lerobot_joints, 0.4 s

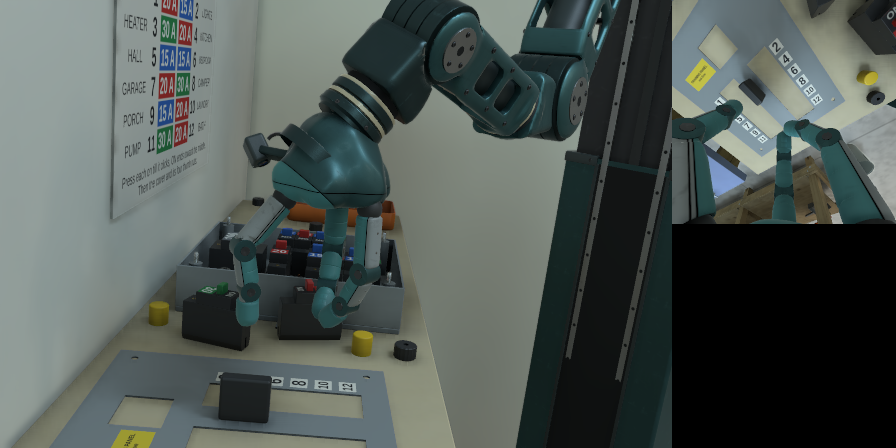R joints -15 25 82 -21 -73 -148, 571 91 102, 0 0 -100, -96 29 0, 37, tips 0 -62 153, 7 4 153, -8 5 153. Torso joints 800. Base. Camera 901 513 300, -61 -76 -23, -79 60 10
{"j1.pos": -14.6, "j2.pos": 24.9, "j3.pos": 82.3, "j4.pos": -20.6, "j5.pos": -72.6, "j6.pos": -148.1, "grip.pos": 25, "thumb_x.pos": 0.0, "thumb_y.pos": -62.2, "thumb_z.pos": 152.9, "index_x.pos": 7.5, "index_y.pos": 4.3, "index_z.pos": 152.8, "middle_x.pos": -7.9, "middle_y.pos": 4.5, "middle_z.pos": 153.0, "t1.pos": 799.8, "forward.pos": 0.0, "left.pos": 0.0, "turn_left.pos": 0.0}

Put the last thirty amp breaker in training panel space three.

{"j1.pos": -8.8, "j2.pos": 23.5, "j3.pos": 83.2, "j4.pos": -26.7, "j5.pos": -75.6, "j6.pos": -138.8, "grip.pos": 24, "thumb_x.pos": 0.0, "thumb_y.pos": -62.6, "thumb_z.pos": 152.9, "index_x.pos": 7.3, "index_y.pos": 3.7, "index_z.pos": 152.6, "middle_x.pos": -6.9, "middle_y.pos": 4.6, "middle_z.pos": 152.7, "t1.pos": 799.8, "forward.pos": 0.0, "left.pos": 0.0, "turn_left.pos": 0.0}
